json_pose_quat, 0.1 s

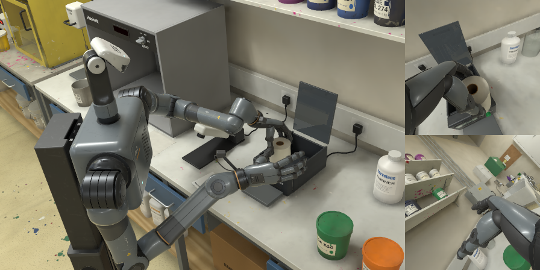R 558 -15 406, 66 75 0, 73 -64 25, 96, tips 17 -13 122, 29 106 124, 6 107 125, -18 107 121. L 573 283 219, 25 -27 -93, -73 -69 0, 73, tips 17 1 124, 27 -88 125, 6 -89 125, -16 -83 121. Camera 441 -1082 1234, -9 82 -57, 99 5 -10
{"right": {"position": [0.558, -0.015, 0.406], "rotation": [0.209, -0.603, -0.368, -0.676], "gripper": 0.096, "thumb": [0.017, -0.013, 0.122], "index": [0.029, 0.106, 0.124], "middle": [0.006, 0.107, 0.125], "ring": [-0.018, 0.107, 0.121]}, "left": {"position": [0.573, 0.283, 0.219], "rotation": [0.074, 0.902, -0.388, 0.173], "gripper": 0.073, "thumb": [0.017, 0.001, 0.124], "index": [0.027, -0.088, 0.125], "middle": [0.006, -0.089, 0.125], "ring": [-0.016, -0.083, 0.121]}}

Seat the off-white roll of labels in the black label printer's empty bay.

{"right": {"position": [0.557, -0.015, 0.406]}, "left": {"position": [0.599, 0.328, 0.218], "rotation": [0.072, 0.905, -0.381, 0.175], "gripper": 0.058, "thumb": [0.017, -0.010, 0.125], "index": [0.026, -0.080, 0.125], "middle": [0.006, -0.084, 0.124], "ring": [-0.016, -0.084, 0.121]}}
